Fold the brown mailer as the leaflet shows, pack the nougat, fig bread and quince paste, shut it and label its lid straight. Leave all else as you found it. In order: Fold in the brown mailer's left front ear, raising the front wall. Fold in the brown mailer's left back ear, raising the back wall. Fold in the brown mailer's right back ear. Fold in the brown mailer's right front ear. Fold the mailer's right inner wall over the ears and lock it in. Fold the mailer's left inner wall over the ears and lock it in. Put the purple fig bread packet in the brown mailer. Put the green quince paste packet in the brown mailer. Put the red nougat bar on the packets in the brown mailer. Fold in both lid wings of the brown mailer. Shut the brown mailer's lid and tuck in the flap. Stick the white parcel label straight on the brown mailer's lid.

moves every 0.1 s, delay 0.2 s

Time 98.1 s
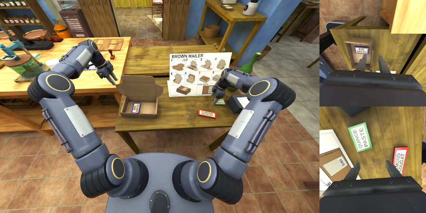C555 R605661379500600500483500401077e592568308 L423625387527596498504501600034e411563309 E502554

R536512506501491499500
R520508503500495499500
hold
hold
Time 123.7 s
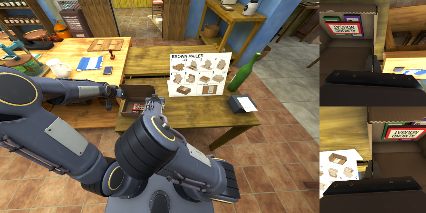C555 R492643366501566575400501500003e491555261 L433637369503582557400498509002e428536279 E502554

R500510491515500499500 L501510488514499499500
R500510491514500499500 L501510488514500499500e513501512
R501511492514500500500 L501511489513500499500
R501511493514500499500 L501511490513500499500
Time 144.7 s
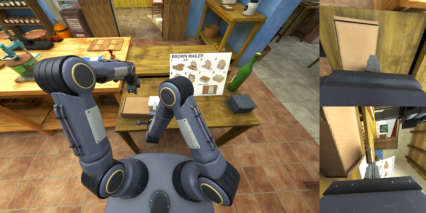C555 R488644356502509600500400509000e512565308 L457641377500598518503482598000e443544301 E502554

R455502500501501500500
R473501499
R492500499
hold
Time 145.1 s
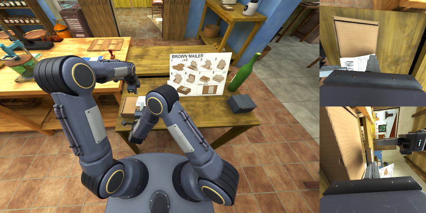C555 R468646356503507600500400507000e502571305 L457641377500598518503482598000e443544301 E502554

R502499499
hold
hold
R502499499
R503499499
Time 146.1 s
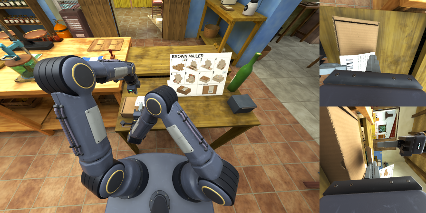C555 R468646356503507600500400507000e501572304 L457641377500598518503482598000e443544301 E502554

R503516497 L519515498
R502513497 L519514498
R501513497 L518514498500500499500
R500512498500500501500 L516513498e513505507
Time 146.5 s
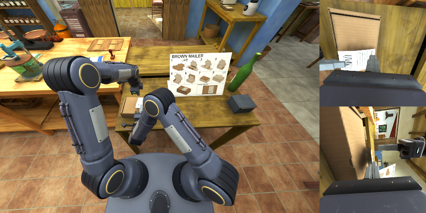C555 R468651356503507600500400507000e498576305 L462646377500598518502482598000e446545303 E502554

R500507498 L511508498e511503505
R501501499 Le504501502
hold
R501500499
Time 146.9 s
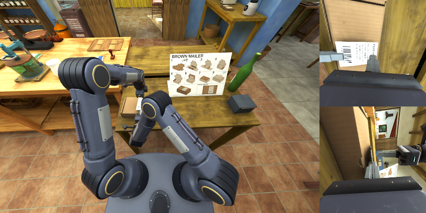C555 R468656355503507600500400507000e496580306 L468651377501598517502483598000e450547306 E502554

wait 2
L502499499
hold
L502499499
hold
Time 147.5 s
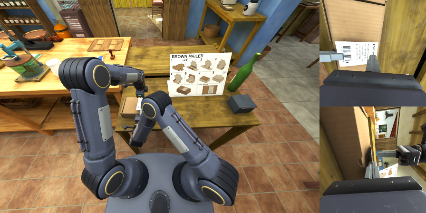C555 R468656355503507600500400507000e496580306 L468651377501598517502483598000e451547306 E502554

hold
hold
R500499498 L501509499
R500499497 L500518499
L500519499500500501500
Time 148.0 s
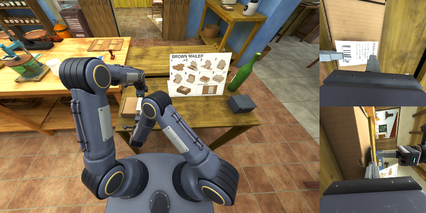C555 R468656355503507600500400507000e496580306 L469652377501598518502482598000e451547306 E502554

L500514499
L501511499
R501499499500500500512 L501508499
L501507499
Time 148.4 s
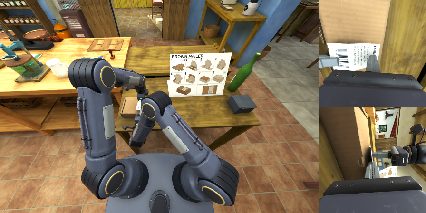C555 R468656355503507600500400507000e496580306 L468659377500598517503483598000e452550309 E502554

hold
hold
R501500498
R501498497498500500500
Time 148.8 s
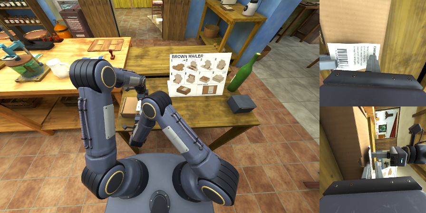C555 R468656355503507600500400507012e496580306 L468660378500598518503482598000e452550310 E502554

R501496493495500500500
R501495483490500500500
R503497474485500500500 L501505498
R513498475484500501500 L501498496
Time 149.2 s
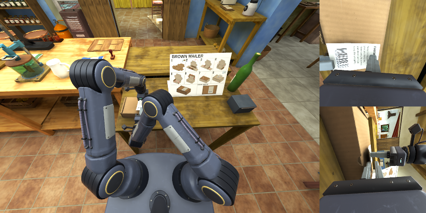C555 R468655353503512599500401512012e497578306 L468660378500598518503482598000e452551310 E502554

R525497480486500501528 L501492490
R534494486489500501500 L500492477
R536491491492500500500 L500496468
R523494495 L500504475
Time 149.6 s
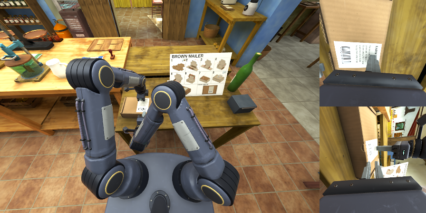C555 R475654343502534594501406534012e506568306 L468658374500598517502483598000e452549308 E502554

R508498499 L500509489
L500510496
L500508498
hold
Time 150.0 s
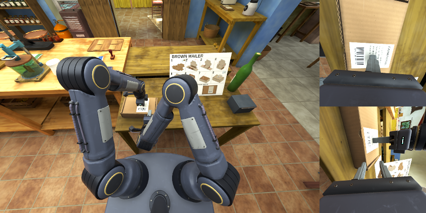C555 R483652342502539592501408539040e515561307 L468660366500598518502482598000e451546304 E502554

L500506498
L500499495
L500492490
L500492477
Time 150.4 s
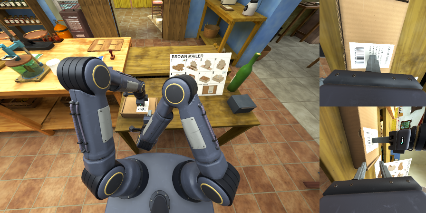C555 R483652342502539592501408539040e515561307 L468660366501598518502482598000e451546304 E502554

L500497468
L500504476
L500509488
L500510496
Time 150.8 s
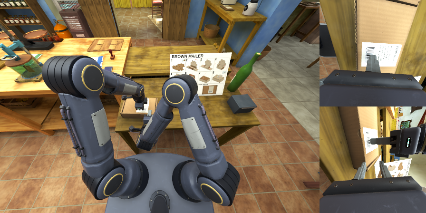C555 R483652342502539592501408539040e515561307 L468658356500598518502482598000e450542298 E502554

R501500499 L500508498
L500508498
hold
hold
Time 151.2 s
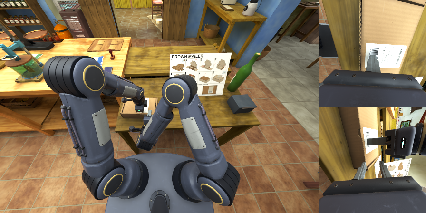C555 R483652342502539592501408539040e515562307 L468661355501598518502482598000e451542299 E502554

hold
hold
R500499500
hold
R500499500
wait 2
R505493498500500500520 L500490499
R510487497 L497471499499500500540
R512485495 L491460501500500500540
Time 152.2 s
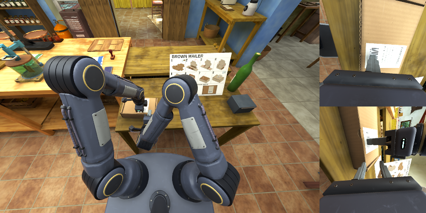C555 R483652342502539592501408539040e515562307 L468660355501598518502482598000e451542299 E502554

R512485495 L483460501501500500540
R512485496 L476464503500500500540
R512485496 L472466505500500500540
R512486496 L470467506500500500540
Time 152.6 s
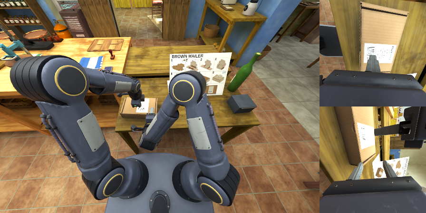C555 R487646341502539592501408539060e521556305 L464646356501598518502482598000e444537289 E502554

R511487496 L473471504500500500540
R507491497 L483481502500500500531
L495493500
hold
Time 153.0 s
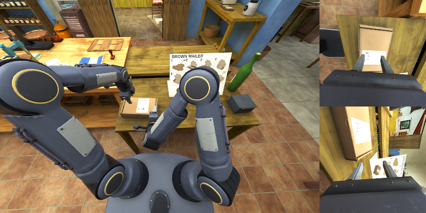C555 R492640339502539592501408539060e527550302 L451632358501598518502482598054e435535282 E502554

R501500500
hold
hold
hold
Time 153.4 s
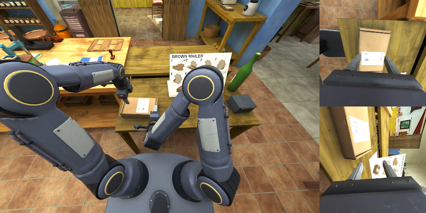C555 R493639339503539592501408539060e528550301 L450631358501598518503482598070e434535281 E502554

R501500498
hold
hold
hold
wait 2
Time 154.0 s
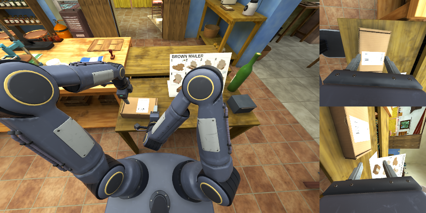C555 R493640339503539592501408539060e528550301 L450631358501598518503482598070e434535281 E502554

hold
hold
hold
hold
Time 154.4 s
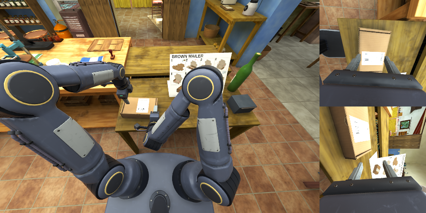C555 R493640339503539592501408539060e528550301 L450631358501598518503482598070e434535281 E502554

hold
hold
hold
hold
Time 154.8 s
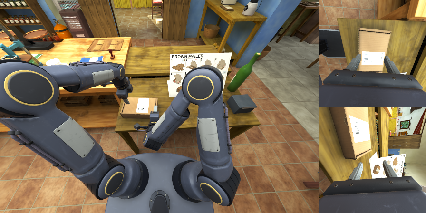C555 R493640339503539592501408539060e528550301 L450631358501598518503482598070e434535281 E502554

done
